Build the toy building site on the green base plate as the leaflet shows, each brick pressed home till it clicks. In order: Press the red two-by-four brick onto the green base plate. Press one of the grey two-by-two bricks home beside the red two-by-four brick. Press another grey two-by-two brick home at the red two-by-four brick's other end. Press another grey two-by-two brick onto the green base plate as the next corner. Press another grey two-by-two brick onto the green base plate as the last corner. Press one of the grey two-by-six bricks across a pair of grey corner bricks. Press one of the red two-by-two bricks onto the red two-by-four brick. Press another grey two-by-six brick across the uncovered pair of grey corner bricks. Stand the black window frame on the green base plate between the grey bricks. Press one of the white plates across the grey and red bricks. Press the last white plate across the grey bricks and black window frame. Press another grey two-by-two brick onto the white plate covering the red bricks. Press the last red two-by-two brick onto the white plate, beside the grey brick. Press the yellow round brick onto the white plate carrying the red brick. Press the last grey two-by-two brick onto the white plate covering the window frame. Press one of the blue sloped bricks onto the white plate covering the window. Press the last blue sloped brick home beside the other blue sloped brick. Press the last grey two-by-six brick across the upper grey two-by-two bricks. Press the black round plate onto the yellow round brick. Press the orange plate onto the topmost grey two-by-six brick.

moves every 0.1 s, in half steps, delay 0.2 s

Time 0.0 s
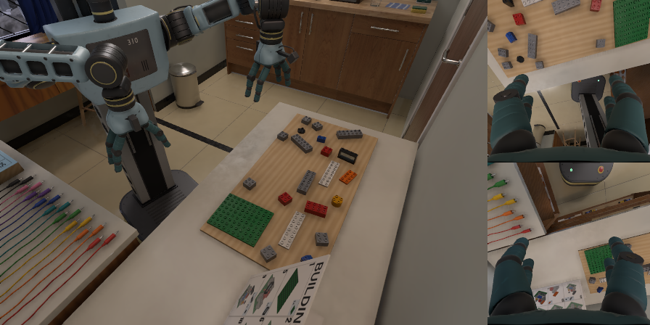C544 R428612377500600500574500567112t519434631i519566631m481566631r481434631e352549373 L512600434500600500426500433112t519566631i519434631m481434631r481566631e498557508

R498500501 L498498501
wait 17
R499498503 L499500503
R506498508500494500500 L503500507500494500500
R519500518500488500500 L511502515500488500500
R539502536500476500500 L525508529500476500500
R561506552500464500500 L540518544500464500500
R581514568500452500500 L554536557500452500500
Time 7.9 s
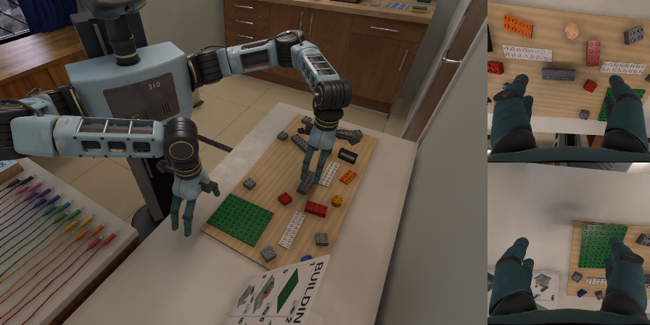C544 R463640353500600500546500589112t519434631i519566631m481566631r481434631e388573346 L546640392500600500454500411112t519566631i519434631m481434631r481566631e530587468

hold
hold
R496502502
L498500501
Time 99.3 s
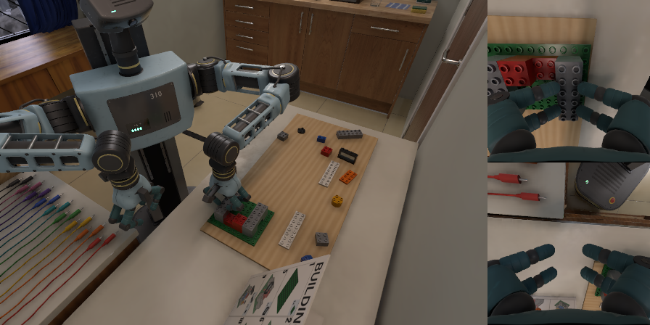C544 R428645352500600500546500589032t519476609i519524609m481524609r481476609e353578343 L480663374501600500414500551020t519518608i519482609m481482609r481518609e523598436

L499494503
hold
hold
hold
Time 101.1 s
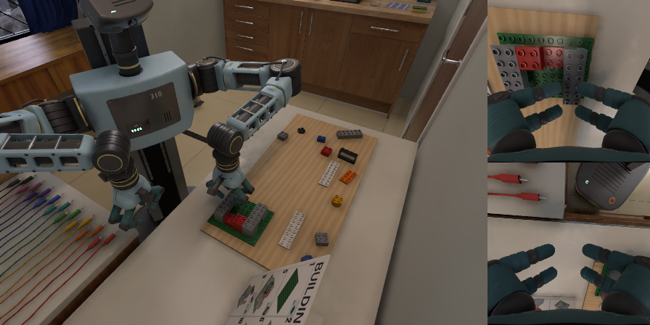C544 R428645352500600500546500589032t519476609i519524609m481524609r481476609e353578343 L486656377501600500410501544014t519516607i519486607m481486607r481514607e525594443

L656502586500440500500r500503502
L662506590500438500500
L664506592502436499500
L665508593502436499500
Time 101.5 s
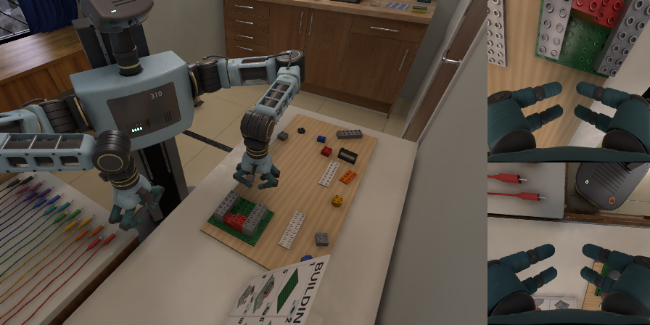C544 R428645352500600500546500589032t519476609i519524609m481524609r481476609e353578343 L508655389500600500401500516017t519517609i519483608m481484609r481516609e531597462

L665508593502436499500
L665508593502436499500e490516584
L665508593501436497500
L667506593501434497500
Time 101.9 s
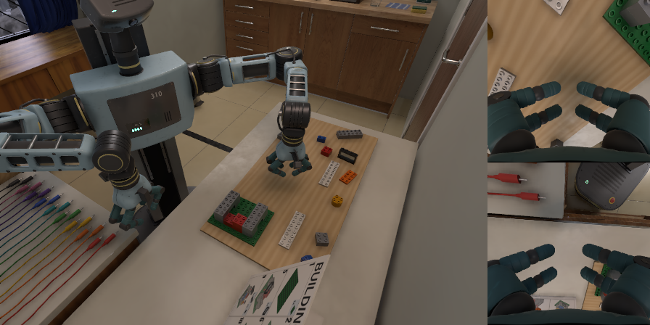C544 R428645352500600500546500589032t519476609i519524609m481524609r481476609e353578343 L533656402499600500401499484018t519517609i519483609m481483609r481517609e530601479

L667508593501434497500
L667506593501434497500
L665506593501436497500
L656506588501440497500
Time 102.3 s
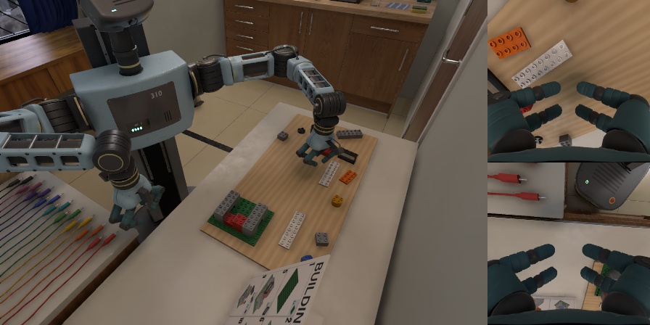C544 R428645352500600500546500589032t519476609i519524609m481524609r481476609e353578343 L558657415499600500412499452018t519517609i519483609m481483609r481517609e529603486

L643506583501444497500
L615506567503456497500
L583502548503468497500
L548500527503480497500
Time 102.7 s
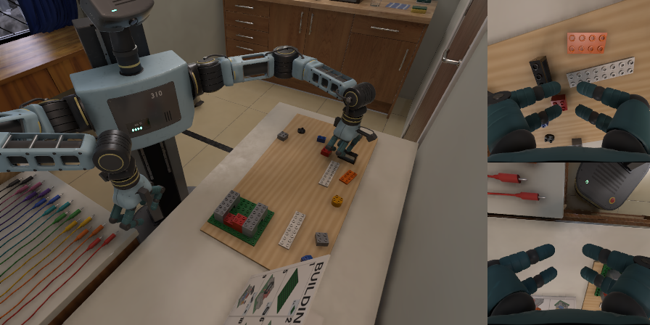C544 R428645352500600500546500589032t519476609i519524609m481524609r481476609e353578343 L581659428498600500431499428018t519517609i519483609m481483609r481517609e529603485

hold
hold
hold
L498498501499500498500
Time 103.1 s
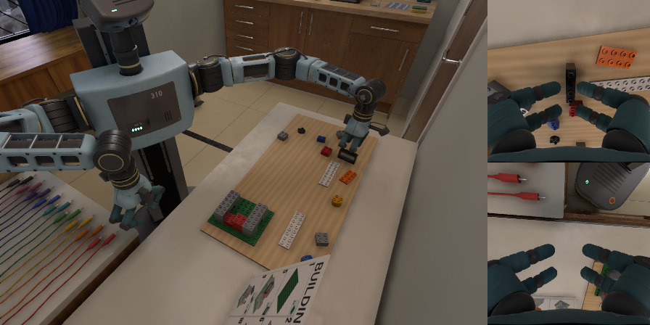C544 R428645352500600500546500589032t519476609i519524609m481524609r481476609e353578343 L587659431499600501437500422018t519517609i519483609m481483609r481517609e530603482

hold
hold
L493506499
L490516498
L490526498
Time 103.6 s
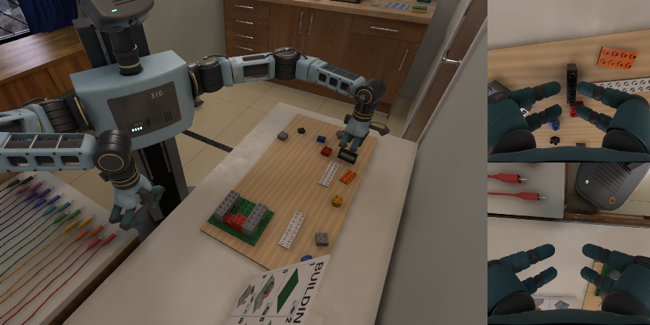C544 R428645352500600500546500589032t519476609i519524609m481524609r481476609e353578343 L587659431500600500437500422018t519517609i519483609m481483609r481517609e530603483

L493530499t500495500i500504500m500505500r500495500
L496526500
L496520500t500495500i500505500m500505500r500495500
L497512499t500495500i500505500m500505500r500495500
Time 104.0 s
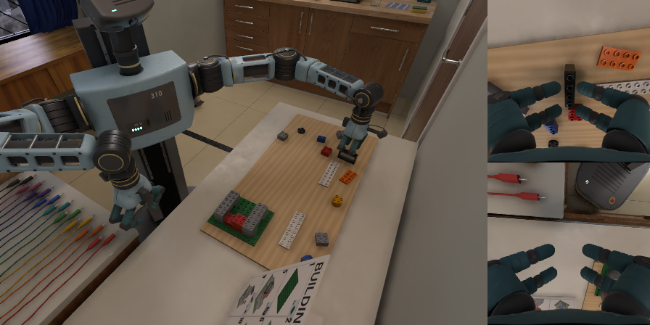C544 R428645352500600500546500589032t519476609i519524609m481524609r481476609e353578343 L586663431500600500437500422014t519515609i519484609m481485609r481515609e530604483

L497508499t500495500i500504500m500505500r500495500
Lt500495500i500505500m500505500r500495500
Lt500499499i500501499m500501499r500499499
L499506503500500500500t500497497i500505497m500505496r500496496
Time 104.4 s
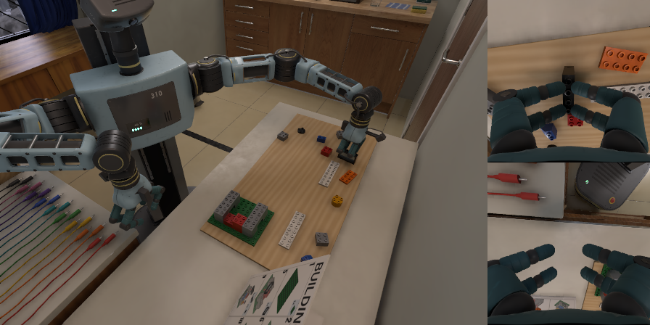C544 R428645352500600500546500589032t519476609i519524609m481524609r481476609e353578343 L586664430500600500437500422006t519510610i519488609m481489610r481510610e530605483

L499504503t500495495i500508494m500509493r500492493
L499500503t500493494i500510492m500511492r500489492e499494498
L499494503e499494498
L496480502e499486498
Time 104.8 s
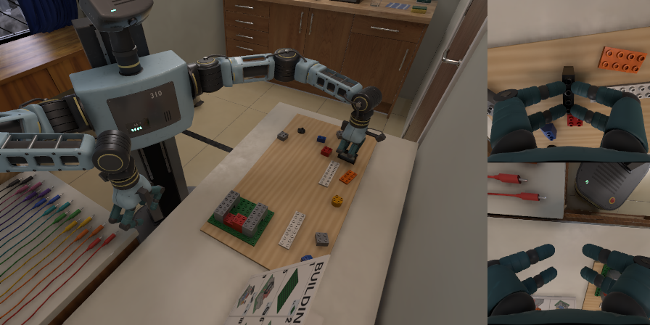C544 R428645352500600500546500589032t519476609i519524609m481524609r481476609e353578343 L586665430500600500437500422006t519510609i519489609m481489609r481511609e530605483

L493460499r500490492e497486503
L473432487e499486507
L449416472500498500500e496486510
L414426451500496500500e496488512
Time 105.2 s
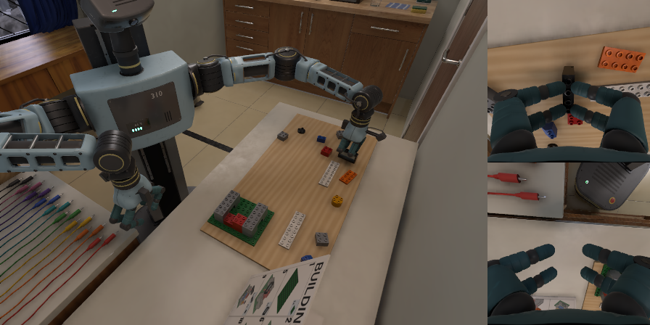C544 R428645352500600500546500589032t519476609i519524609m481524609r481476609e353578343 L586662430500600500437500422006t519510609i519489609m481489609r481510609e530603483

L385448433500494500500
L362472419500494500500
L347486410500492500500
L339494407501492502500
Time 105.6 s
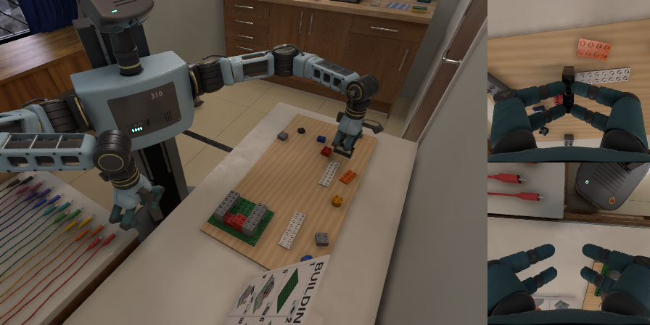C544 R428645352500600500546500589032t519476609i519524609m481524609r481476609e353578343 L574652423501600500438500421006t519510609i519489609m481489609r481510609e529601486

L334498405501492502500
L334500405499492503500
L334500405499492503500e510480435
L334500405e508474421
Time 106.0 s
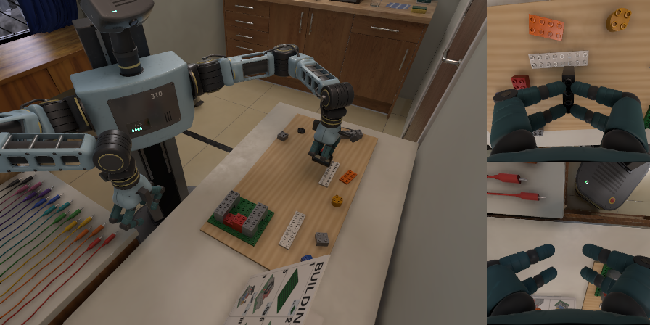C544 R428645352500600500546500589032t519476609i519524609m481524609r481476609e353578343 L551651409501600500441501419005t519510609i519489609m481489609r481510609e530600482

L334500405499494503500
L334500405499492503500
L335500407499492503500
L343502410499492503500
